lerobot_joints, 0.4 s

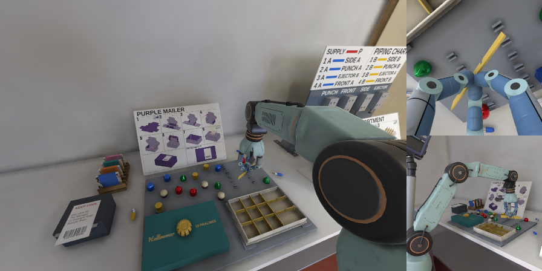R joints -3 19 73 0 76 -41, 541 27 938, 0 0 -100, 73 69 0, 0, tips 0 -8 147, 6 5 146, -5 4 146. Torso joints 96. Base. Camera 88 210 1367, 86 0 -51, 0 -100 0
{"j1.pos": -2.9, "j2.pos": 18.9, "j3.pos": 72.7, "j4.pos": -0.4, "j5.pos": 75.8, "j6.pos": -40.5, "grip.pos": 0, "thumb_x.pos": 0.0, "thumb_y.pos": -8.3, "thumb_z.pos": 146.6, "index_x.pos": 5.7, "index_y.pos": 4.7, "index_z.pos": 145.8, "middle_x.pos": -5.3, "middle_y.pos": 4.5, "middle_z.pos": 146.0, "t1.pos": 95.6, "forward.pos": 0.0, "left.pos": 0.0, "turn_left.pos": 0.0}

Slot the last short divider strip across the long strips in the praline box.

{"j1.pos": -0.4, "j2.pos": 13.2, "j3.pos": 81.8, "j4.pos": 0.1, "j5.pos": 72.7, "j6.pos": -60.3, "grip.pos": 6, "thumb_x.pos": 0.0, "thumb_y.pos": 8.6, "thumb_z.pos": 136.9, "index_x.pos": -12.8, "index_y.pos": -7.2, "index_z.pos": 132.3, "middle_x.pos": 12.2, "middle_y.pos": -6.9, "middle_z.pos": 132.7, "t1.pos": 95.6, "forward.pos": 0.1, "left.pos": 0.0, "turn_left.pos": 0.0}
